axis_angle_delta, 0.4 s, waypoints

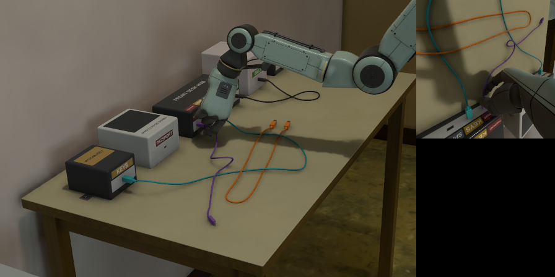R 682 -294 53, 40 -62 -67, 21 78 -59, 0, tips 30 63 144, 27 93 151, 7 49 77, -13 45 71. Base. Camera 746 1461 805, -3 -91 -42, -100 6 -5

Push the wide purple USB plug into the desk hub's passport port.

position: 0.3 -0.1 0.0; rotation: -0.31 -0.94 0.12 0.3; thumb: -0.4 -1.2 0.2; index: 0.0 -0.1 0.1; middle: 0.0 0.0 0.0; ring: 0.0 0.0 0.0
base: 0.0 0.0 0.0
